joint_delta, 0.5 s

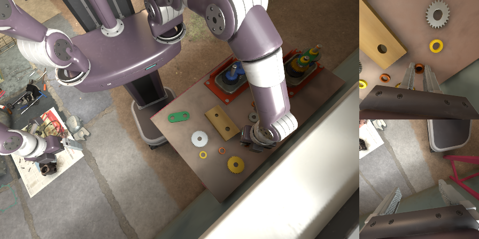R joints 38 11 39 114 0 16 -38, 284 -362 861, 0 0 -100, 0 100 0, 94. L joints 10 47 22 67 0 44 -50, 545 278 840, 0 0 -100, 64 77 0, 24. Torso joints 681. Base. Camera 567 42 1453, -34 7 -94, 42 91 -8

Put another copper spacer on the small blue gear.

L542313551671502464445476 B500500500
